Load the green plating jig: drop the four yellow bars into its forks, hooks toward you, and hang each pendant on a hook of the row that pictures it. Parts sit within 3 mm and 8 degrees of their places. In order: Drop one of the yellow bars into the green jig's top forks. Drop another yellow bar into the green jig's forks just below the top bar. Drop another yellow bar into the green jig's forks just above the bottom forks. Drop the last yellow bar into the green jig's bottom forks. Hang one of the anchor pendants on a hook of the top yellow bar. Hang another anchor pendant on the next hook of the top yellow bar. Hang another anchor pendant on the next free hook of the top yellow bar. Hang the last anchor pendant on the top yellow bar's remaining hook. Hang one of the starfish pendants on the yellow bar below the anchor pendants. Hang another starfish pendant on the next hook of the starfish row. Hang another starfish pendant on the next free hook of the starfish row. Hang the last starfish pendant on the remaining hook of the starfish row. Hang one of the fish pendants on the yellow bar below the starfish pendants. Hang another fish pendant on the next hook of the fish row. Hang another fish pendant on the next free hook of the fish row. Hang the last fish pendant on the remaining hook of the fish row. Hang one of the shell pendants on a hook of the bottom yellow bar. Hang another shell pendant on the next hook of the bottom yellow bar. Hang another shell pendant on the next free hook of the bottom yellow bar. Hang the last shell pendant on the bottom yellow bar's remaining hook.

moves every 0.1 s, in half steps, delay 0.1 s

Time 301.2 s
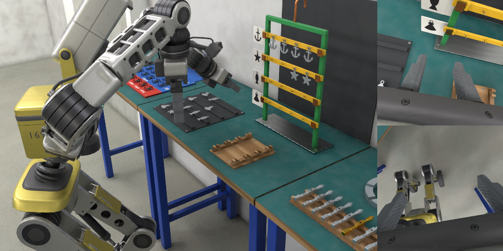C528 R488610470500600500504500400110e442586424 L529652596561570537553499415042e460599637

L409548561477498533500
L407548561477498533500
L407546561480500534500
L406544559480500534500
L406544559480498534503
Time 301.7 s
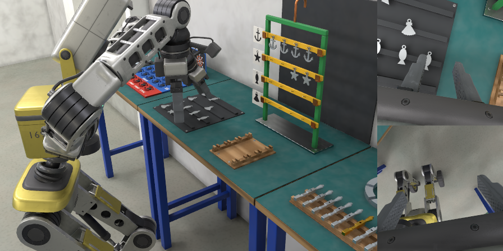C528 R488610470500600500504500400110e442586424 L504664612536590522554499416042e439612657

L406544559480498534500
L410544558481498532500
L415544554482498529500
L431542545485500524500
L455538528491500518500
